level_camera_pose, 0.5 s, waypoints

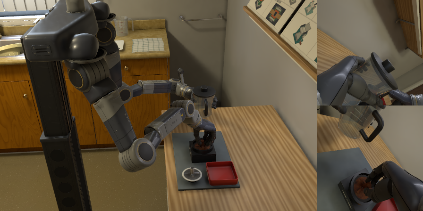R 156 842 1146, 0 100 0, 84 0 54, 9, tips 15 32 124, 21 59 126, 4 54 125, -13 50 122, -27 53 110. L 179 753 1325, 6 0 -100, -100 0 -6, 90, tips 14 8 124, 21 -102 124, 4 -93 126, -12 -95 121, -29 -105 102. Base. Camera 929, -2 50 87, 100 4 0
R539711536500600500584500554009t500500500i500500500m500500500r500500500l500500500 L545688581506500400400500494090t500500500i500500500m500500500r500500500l500500500 B500500500

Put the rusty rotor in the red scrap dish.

R540701535500600500584500554000t501507498i499494498m500499499r500501500l499500500 L545688581506500400400500494075t501486503i500506501m501510500l500499500 B500499500
